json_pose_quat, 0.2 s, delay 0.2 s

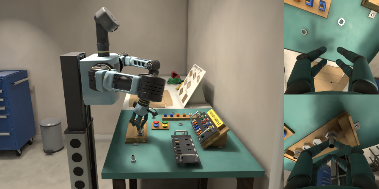R 218 -68 68, -27 15 -95, -51 -86 0, 10, tips 19 -13 130, 19 13 131, -19 6 128, -19 -6 128. L 317 308 111, 0 0 -100, -95 -30 0, 24, tips 19 20 131, 19 -20 131, -19 -20 131, -19 19 131. Base. Camera 283 -1267 561, -3 97 -26, 100 2 -3
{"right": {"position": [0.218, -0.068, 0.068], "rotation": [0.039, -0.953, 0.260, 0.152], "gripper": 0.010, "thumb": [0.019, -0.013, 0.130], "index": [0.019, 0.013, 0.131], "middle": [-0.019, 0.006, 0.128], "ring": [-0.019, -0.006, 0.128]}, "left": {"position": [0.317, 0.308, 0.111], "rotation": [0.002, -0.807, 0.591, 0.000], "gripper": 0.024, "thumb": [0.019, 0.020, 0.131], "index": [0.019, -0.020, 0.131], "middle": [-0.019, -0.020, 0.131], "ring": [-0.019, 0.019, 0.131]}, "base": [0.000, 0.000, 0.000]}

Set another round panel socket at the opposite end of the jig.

{"right": {"position": [0.218, -0.069, 0.064], "rotation": [0.039, -0.953, 0.259, 0.152], "gripper": 0.000, "thumb": [0.019, -0.009, 0.129], "index": [0.019, 0.005, 0.128]}, "left": {"position": [0.318, 0.308, 0.111], "gripper": 0.025, "ring": [-0.019, 0.019, 0.130]}}
